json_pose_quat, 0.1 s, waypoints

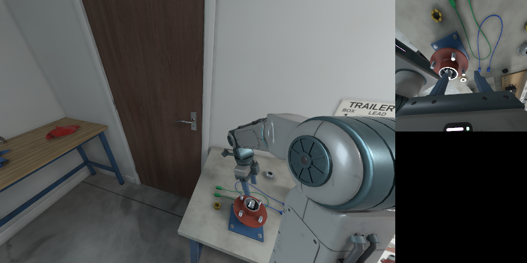R 400 -28 174, -21 -30 -93, 83 -56 -1, 61. Base. Camera 12 157 668, 85 7 -52, 8 -100 0
{"arm": {"position": [0.400, -0.028, 0.174], "rotation": [0.086, 0.866, 0.463, -0.168], "gripper": 0.061}, "base": [0.000, 0.000, 0.000]}

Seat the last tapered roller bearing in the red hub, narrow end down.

{"arm": {"position": [0.513, -0.046, 0.127], "rotation": [0.028, 0.955, 0.277, -0.105], "gripper": 0.062}}
